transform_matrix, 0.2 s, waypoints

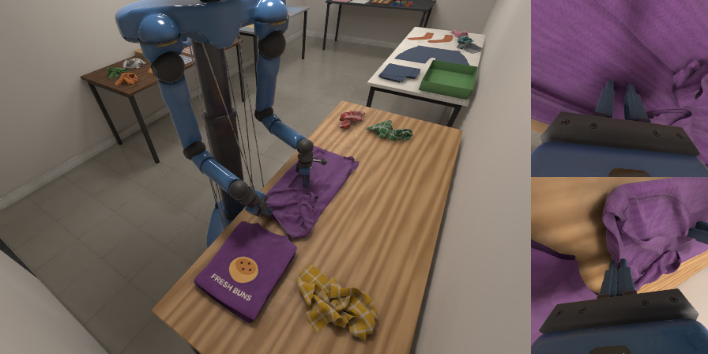R 434 -13 856, 6 52 -85, -49 76 43, 5. L 330 261 815, 7 5 -100, 75 -66 2, 22. Base. Camera 1127 -357 1798, -66 32 -68, 47 88 -4
right matrix: -0.868 -0.494 0.056 0.434 -0.397 0.756 0.520 -0.013 -0.299 0.429 -0.852 0.856; gripper: 0.005
left matrix: 0.656 0.751 0.073 0.330 0.750 -0.660 0.046 0.261 0.082 0.024 -0.996 0.815; gripper: 0.022
base: 0.000 0.000 0.000

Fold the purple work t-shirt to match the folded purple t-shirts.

right matrix: -0.868 -0.494 0.055 0.436 -0.398 0.757 0.518 -0.019 -0.298 0.428 -0.853 0.857; gripper: 0.007
left matrix: 0.656 0.751 0.077 0.330 0.750 -0.660 0.043 0.262 0.083 0.029 -0.996 0.812
